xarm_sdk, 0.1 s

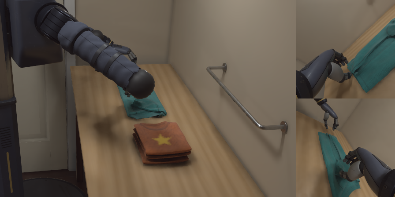R 432 -98 88, 27 15 -95, 82 48 31, 31, tips 15 24 124, 21 70 125, 4 70 125, -12 70 122, -28 72 109. L 571 176 75, 31 -21 -93, -76 53 -38, 31, tips 15 -24 125, 21 -70 126, 4 -70 125, -13 -70 122, -28 -72 109. Camera -372 -1442 864, 49 74 -46, 85 -52 7
right.set_servo_cartesian([432.4, -98.0, 88.3, 162.1, 0.0, 120.1])
right.set_gripper_position(274)
right.move_thumb(15.2, 23.9, 124.3)
right.move_index(20.8, 69.6, 125.0)
right.move_middle(4.0, 70.1, 125.2)
right.move_ring(-12.2, 69.9, 122.1)
right.move_little(-27.8, 71.8, 109.0)
left.set_servo_cartesian([570.7, 176.1, 74.6, -157.9, 0.5, -124.5])
left.set_gripper_position(271)
left.move_thumb(15.0, -24.1, 124.6)
left.move_index(21.1, -69.5, 125.7)
left.move_middle(4.2, -69.8, 125.4)
left.move_ring(-12.5, -70.3, 121.8)
left.move_little(-27.9, -72.2, 109.0)

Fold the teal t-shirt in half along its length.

right.set_servo_cartesian([446.0, -88.4, 93.1, 163.2, 0.3, 122.1])
right.set_gripper_position(304)
right.move_thumb(15.2, 22.1, 124.3)
right.move_index(20.8, 71.4, 125.0)
right.move_middle(4.0, 71.8, 125.2)
right.move_ring(-12.2, 71.6, 122.1)
right.move_little(-27.8, 73.5, 109.0)
left.set_servo_cartesian([567.5, 178.3, 80.3, -159.5, 0.9, -129.0])
left.set_gripper_position(302)
left.move_thumb(15.0, -22.3, 124.6)
left.move_index(21.1, -71.2, 125.7)
left.move_middle(4.2, -71.6, 125.4)
left.move_ring(-12.5, -72.0, 121.8)
left.move_little(-27.9, -74.0, 109.0)
